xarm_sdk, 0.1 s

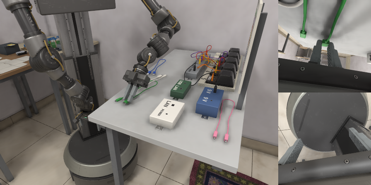R 130 -71 506, -20 6 -98, -76 -64 11, 110. L 451 48 824, 27 -66 -71, 92 38 0, 15. Base. Camera 1084 -253 1239, -76 43 -48, 51 86 -4
right.set_servo_cartesian([130.0, -70.7, 505.8, 173.5, 10.1, -51.0])
right.set_gripper_position(850)
left.set_servo_cartesian([451.3, 47.6, 824.3, -179.7, 45.1, 112.6])
left.set_gripper_position(115)
base.move(0.0, 0.0, 0.0)

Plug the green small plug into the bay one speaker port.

right.set_servo_cartesian([130.1, -70.7, 505.8, 173.5, 10.1, -51.0])
left.set_servo_cartesian([478.5, 69.9, 829.4, -179.6, 45.1, 121.6])
left.set_gripper_position(0)
base.move(0.0, 0.1, 0.0)
